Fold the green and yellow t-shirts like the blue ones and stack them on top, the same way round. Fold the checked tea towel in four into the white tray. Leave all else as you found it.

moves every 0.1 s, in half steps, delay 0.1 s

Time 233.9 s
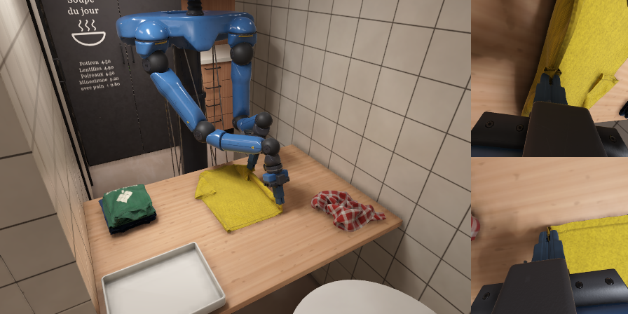C531 R548696482520591463412500452004e466648544 L518691537473591468429459443004e510671625

R483502491 L473506484487518510500
R483504491 L473510484487520507500
R483506491 L475514485487520507500
R483508491 L478514485490518507500
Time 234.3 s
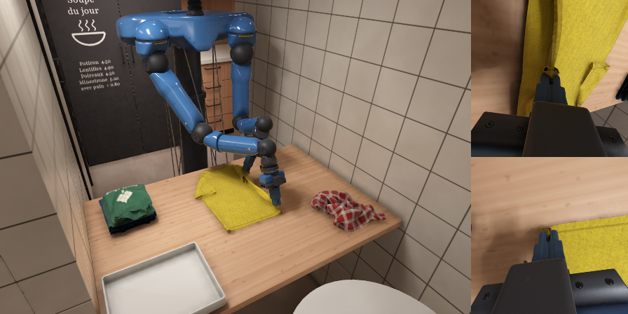C531 R544697481520591463412500452004e464649544 L512692533462585464424449459004e509671625

R486508491 L480516488490516507500
R489508494 L483516488490514504500
R489510494 L485518490490512504500
R489514494 L486520491493510504500
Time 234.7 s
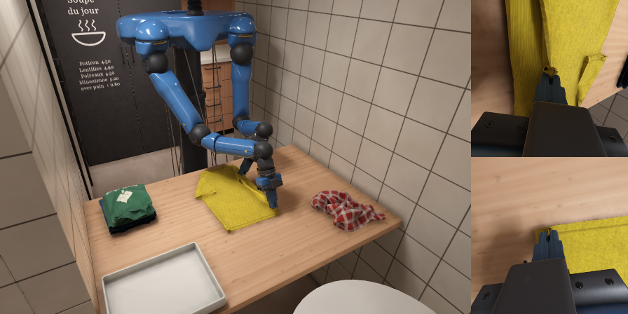C531 R541699479520591463412500452004e462651544 L508696531454581463423443472004e509671625

R490516496 L487522493493508504500
R492516494 L489522494493506504500
R493512496 L492518497494504503500
R496508499 L494512497497504500500
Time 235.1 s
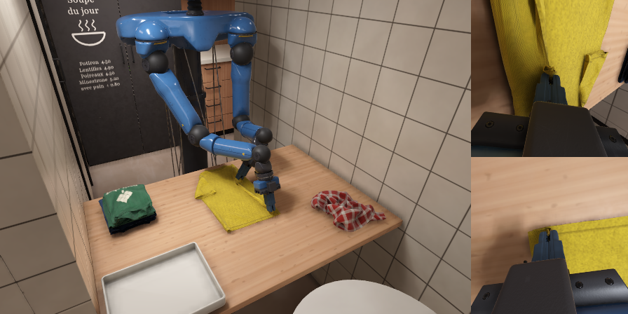C531 R539702477520591463412500452004e461651544 L505701529449577462423439479004e509671626

hold
R500502500
hold
hold
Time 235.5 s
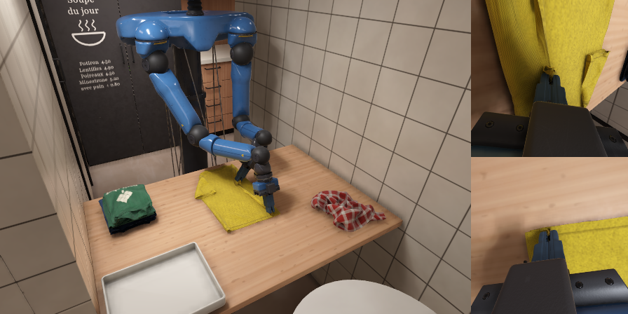C531 R539703477520591463412500452004e460651544 L505702529449577462423439481004e509671626

L500500500
R499500501500500500528 L500500500499500501528
R497500500 L499500499
R496502499 L494500497500500500500
R493502496 L490500496
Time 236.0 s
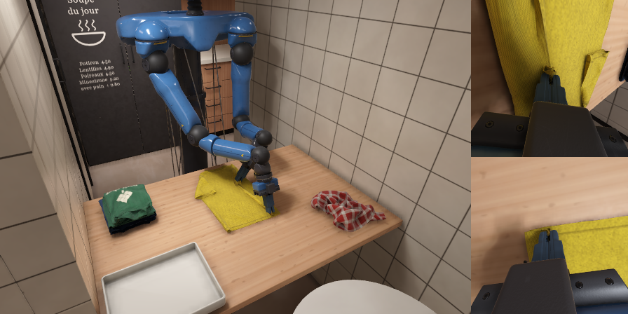C531 R538703477520591463412500452004e460652544 L504702529449577461423439481012e509671626

R492502494 L489500494
R490502493 L489504494
R487504493 L487504493
R486504491 L487504493
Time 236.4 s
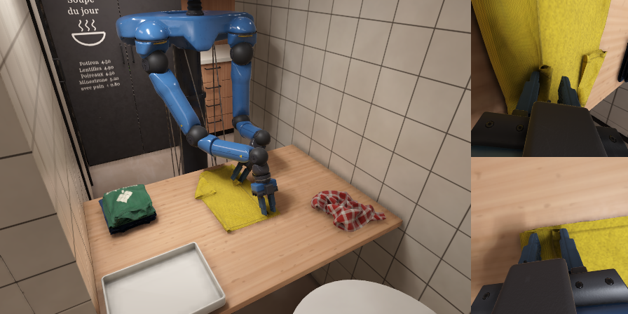C531 R536704476520591463412500452032e459653544 L502701527449577461423439481032e509671625

R486502491 L487504493
R485500493 L490502496
R485494493 L496500499
R483478494 L500486500501500496500
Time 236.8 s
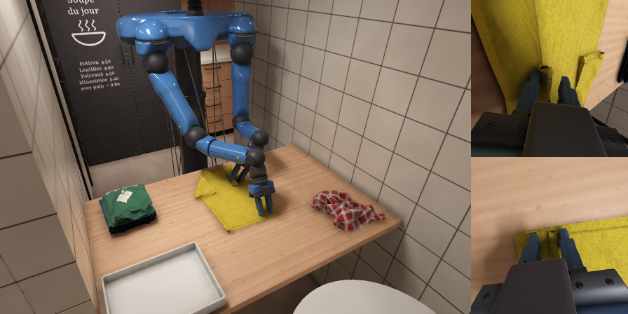C531 R533704475520591463412500452032e457654544 L500701526449577462423439481032e509671624

R479462495 L504472501502498490500
R475452497 L508460506502498487500
R470452498 L510456507503498486500
R463464499 L513460507505498485500
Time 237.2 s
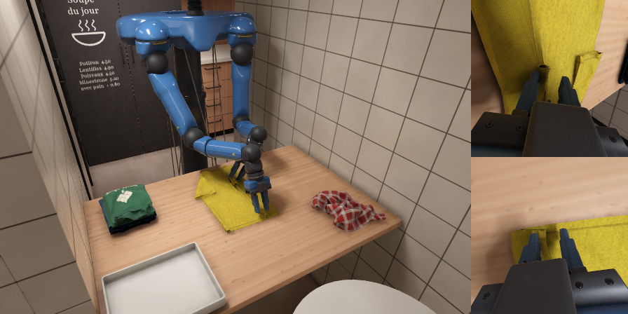C531 R528696474520591463412500452032e453656544 L501695527455581462419446479032e510671623

R452476502503502500500 L515470507505496485500
R432484507504506501500 L524480502505496482500
R415486512506510503500 L533486496505496479500
R405490517508512503500 L540488492505494479500
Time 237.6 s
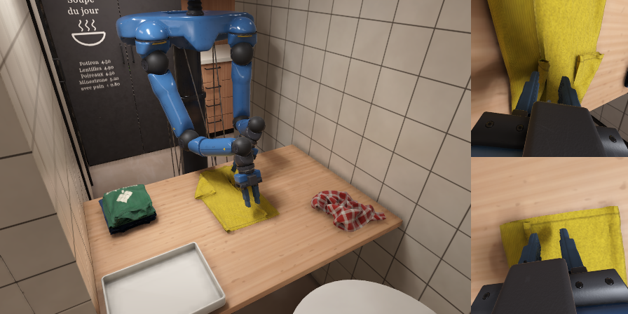C531 R515690475519592464411501454032e445660547 L506689528468588464413458475032e510670620

R402490519510512502500 L543490490505492482500
R401492521508512503500 L547490488505492482500
R399492522510512504500 L550492485505492479500
R401494524510514504500 L553494483505492479500
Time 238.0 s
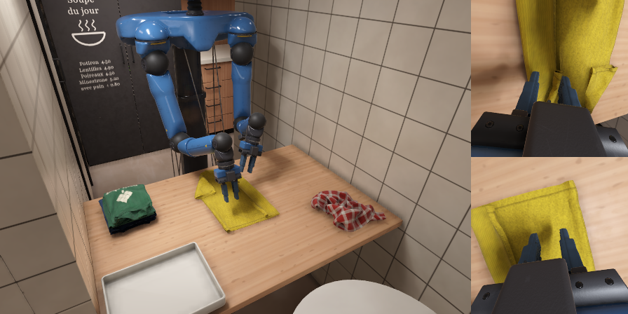C531 R493688479515594469407502463032e434665552 L516687525483592466409472469032e511670614

R402494522510514504500 L553494483505492479500
R406494521510514504500 L551494484505492482500
R416496520508512503500 L546494484503494483500
R436498514507508502500 L536496488503496486500
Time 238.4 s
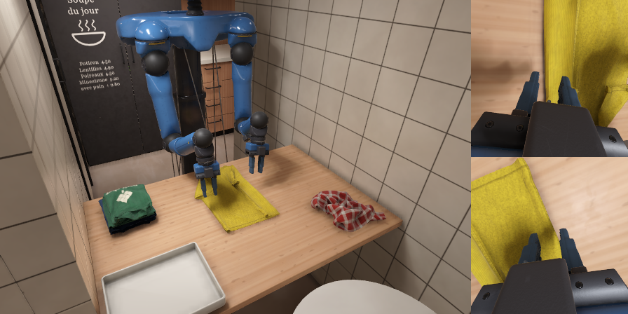C531 R472686484510596475404502472032e426668558 L527686521499595469408487463032e513668608

R459498509504506501500 L523496492503496492500
R480500505 L511498497
R496500501501502501500
R500500500 L500500500499500499500
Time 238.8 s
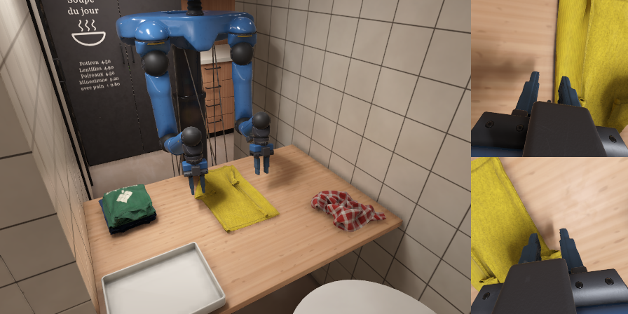C531 R465686486508597477403503476032e424669559 L532685520505595470408492461032e514668606

hold
hold
R499500504500502500503 L496500493
R498502510 L490502481
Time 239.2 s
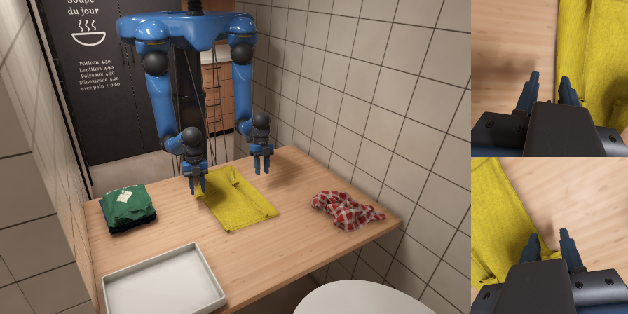C531 R465686486508597477403502476032e424669559 L532685520505595470408492461032e513668605

R498504518500506500500 L484502469499498499500
R497506525500508500500 L475504457497496497500
R497508534501510499500 L467506443497498497500
R496510537501512499500 L463508433499498496500
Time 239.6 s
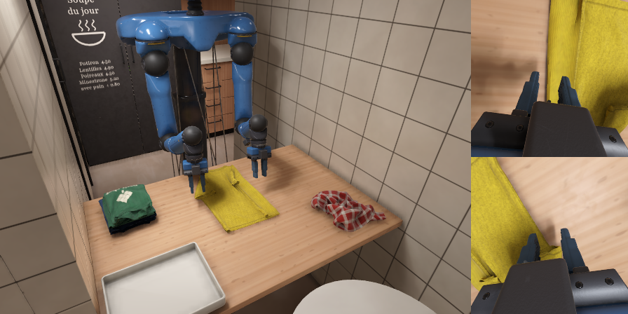C531 R464687491507597477402502481035e422670564 L527686512507595469409493459032e512666599

R495512538503514500500 L459508426497496494500
R495512541504514499500 L456510420496496496500
R495512538504512499500 L455510416496496496500
R496514537503510500500 L454510414496496496500
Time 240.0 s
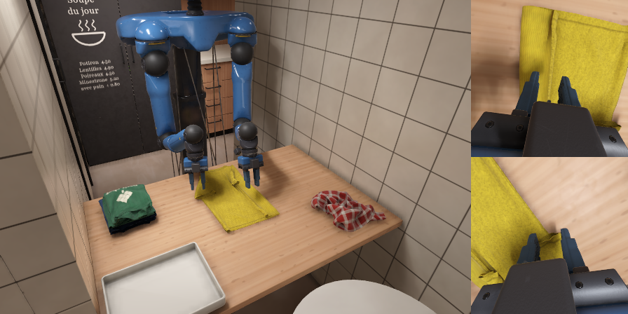C531 R463690499505598479400504491035e418670570 L518688495511594467410496457032e509661587

R497514531503510500500 L454512417496496496500
R497514528504510499500 L454512417496496496500
R498516521506506500500 L455512416496498496500
R498516513504504501500 L458514419496498496500
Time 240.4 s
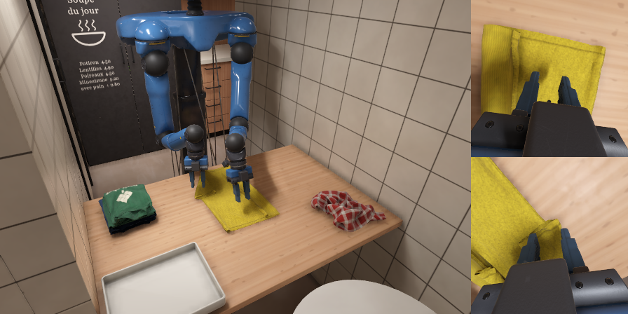C531 R463693506504598481400504499035e415671574 L508691476516593466411498454032e504652572

R500518506504502501500 L460514427496496496500
R500520503506500503500 L465514434496496496500
R499522501507500504500 L470514446
R500524500508500503500 L478514457497498500500
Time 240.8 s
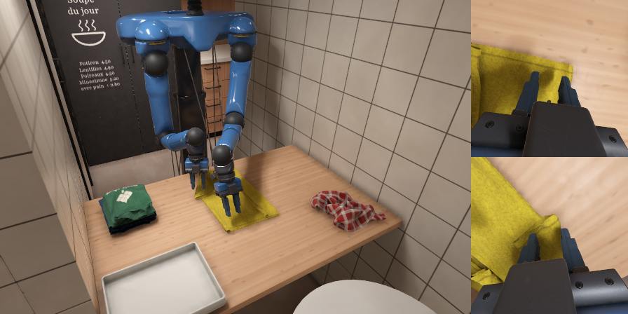C531 R462698507502599485400502500035e415671574 L499695460520591464412501452032e498639559

R500526500507500502500 L486516471
R500528500504500501500 L492516486499500499500
R501526501 L496516496
R501520501 L500518500
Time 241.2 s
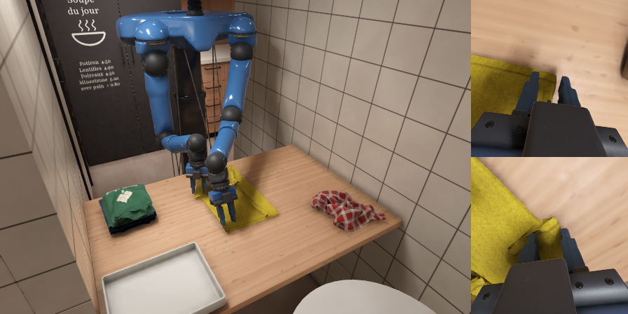C531 R462704507500599489400500500035e415671574 L496698455521591464413501452032e497633554

R500514500500500500497 L501522501
R500508500501500499496 L501524501
R500504500501500499509 L500522500499500501500
L501520499496500501500
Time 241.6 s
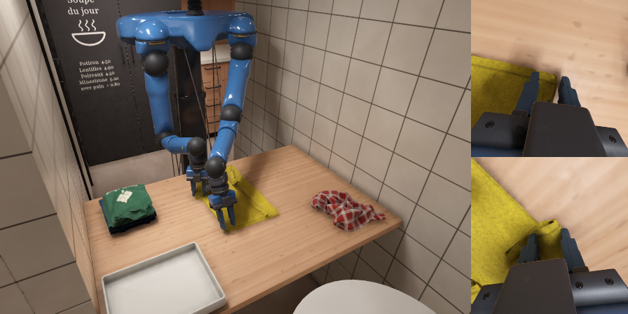C531 R463706507501599490400501500031e415671574 L496703455521591463412501452032e496631553

R499504501500500503500 L501514499494500500500
L500510500496500501500
hold
L500506500500500500497
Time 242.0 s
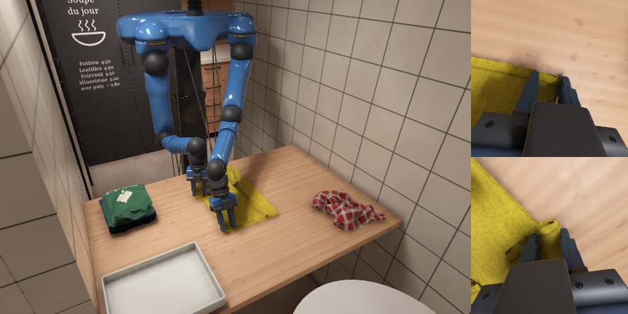C531 R463706507500599489400500500034e415671574 L496705455520589460413498451033e497633555

L500506500500500500490
L500506500500500500490
L500506500501500501504
hold
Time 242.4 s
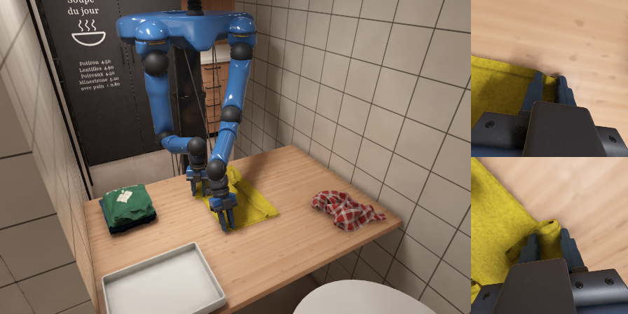C531 R463706507500599489400500500034e415671574 L497705455521589460413499451023e497633554

hold
hold
hold
R500504500500500500490 L503506503500500500468
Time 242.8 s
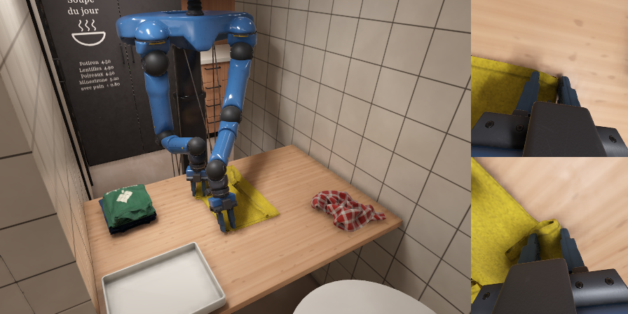C531 R463706507500599489400501500034e415671574 L496705455520589460413498452032e497633554

R503504500500500500490
R506504500501500501490 L504506504
R506504500501500501490 L507506504
R506506500501500501490 L507506504
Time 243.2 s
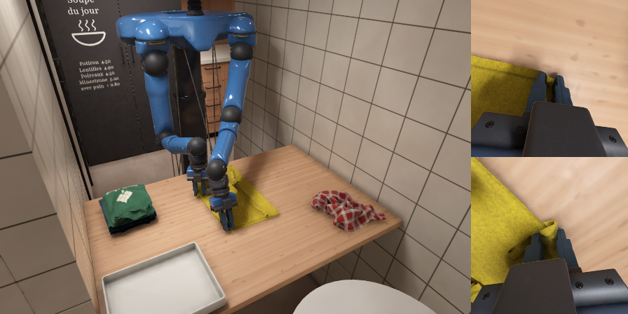C531 R463706507501599490400501500022e416671573 L497705455521589460413498451004e497634555

R507506499500500500490 L507506504
R506506500499500501493
R503506500499500501494 L504506504
hold
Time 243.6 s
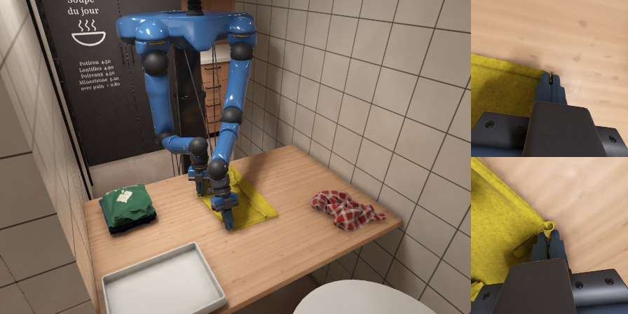C531 R465706507500599489400501501006e416671573 L498705456520589460413498452004e498636556

hold
R500506500
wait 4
R501500501501498499500 L504502501
R503492503499496496500 L504498501
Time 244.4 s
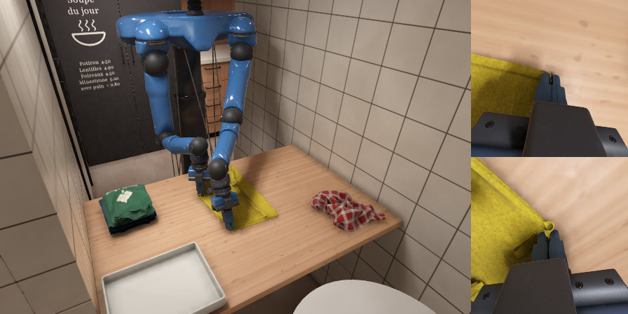C531 R465706507501599489400501500006e416671573 L498705456520589460413498452004e498636557

R504482504497492491500 L506490503
R504470507497490489500 L506482506
R505466509499490487500 L507478507
R507466510500488486500 L508478506
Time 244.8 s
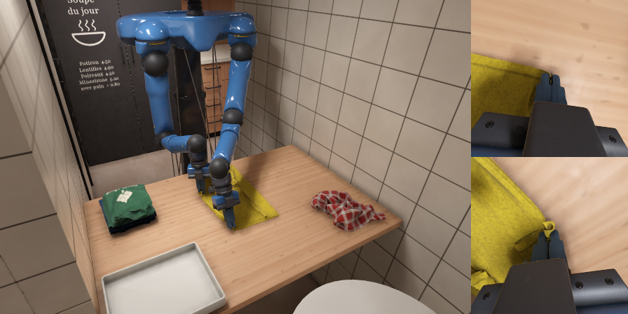C531 R466701509508599488400508494006e414671575 L499703457520589460413498452004e499639559

R510472507502488484500 L510482504
R511478506502488484500 L510486504
R517480509505486482500 L511486506
R522480512507484482500 L515486507
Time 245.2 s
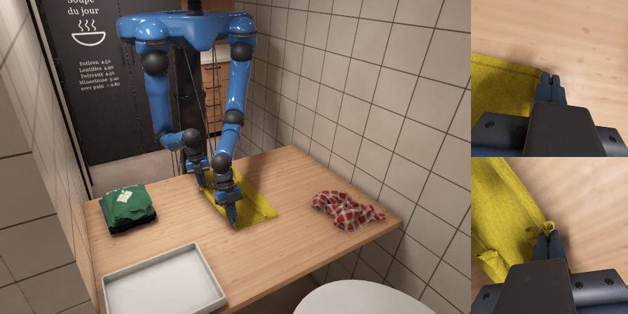C531 R468695510521597491403519485006e414671576 L501699458520589460412498452004e500641561

R527482513509484480500 L518488510
R529486516510484479500 L518490510
R529490516509482480500 L517492509
R531492515507482482500 L517496509
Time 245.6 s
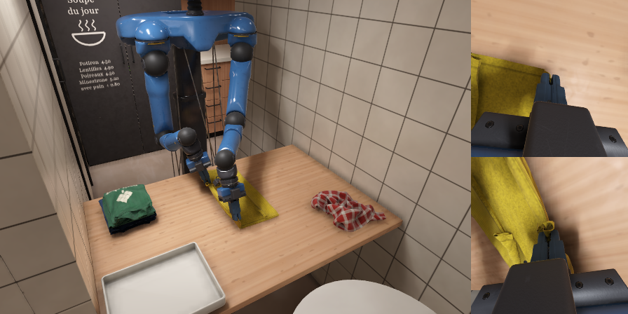C531 R474692513536593501410535475006e415671575 L505696460520589460413498452004e502644563

R528496515506482483500 L518498510
R527500513503482483500 L518500510
R527504513502482484500 L517504509
R525508512500480486500 L517504509
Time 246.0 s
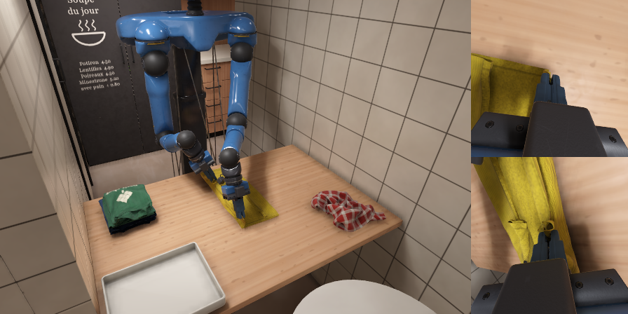C531 R480691516547588510419547464006e415671574 L509696462520589460413498452004e504646565

R525512512500480486500 L517506509
R522514512500482486500 L515508507
R520514509499484487500 L514508506
R517514509499486490500 L513508507
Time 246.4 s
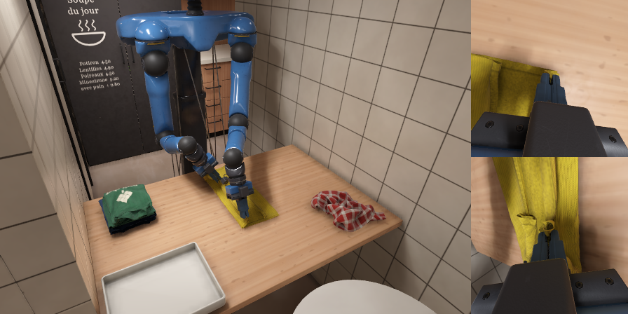C531 R486694519554582517431555453006e415671574 L513698464520589460413498452004e505648567

R515516507499488490500 L511510506
R514520506500490492500 L511514506
R511522506500494492500 L510516504
R511522506499494493500 L508516503
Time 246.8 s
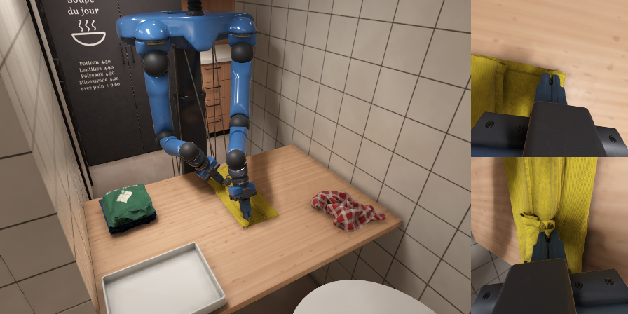C531 R489698520558579522439559448006e415671574 L515701465520589460413498452004e506649568

R507516504499494496500 L507512504
R506510503499496496500 L504508504
L501504501
R500502500
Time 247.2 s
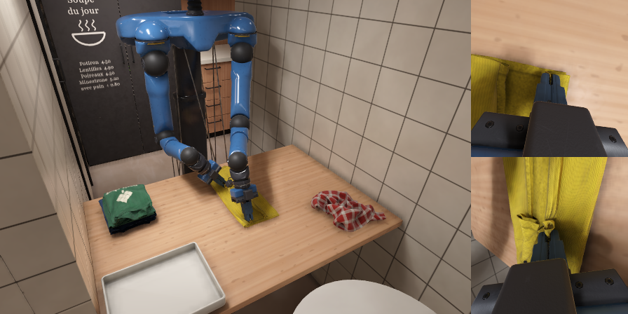C531 R491702521560577523443561445006e414671575 L516703465520589460413498452004e507649569

hold
R500500500
R501500501500500500526 L500500500500500500528
L501500501
R503500503 L504500501
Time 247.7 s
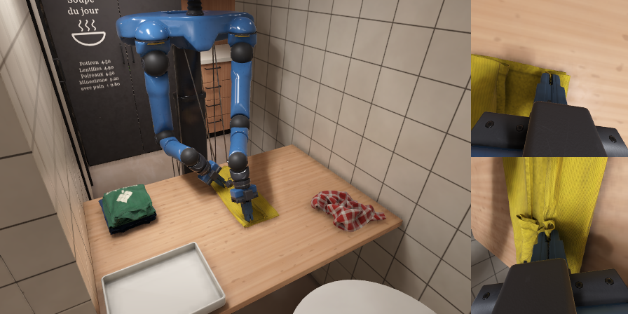C531 R491702521560577523443561445011e414671575 L516703465520589460413498452004e507649569

R507498504 L506502503
R508498506 L507502504
R510502504 L508502503
R510502504 L510502504
